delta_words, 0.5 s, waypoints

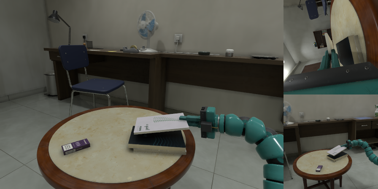R 174 297 605, -86 15 48, 16 99 -2, 7. Camera 852, 1 30 95, 100 -3 0

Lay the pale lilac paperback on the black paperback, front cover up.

R left 11 up 2 near 22 ccw 1 close 7
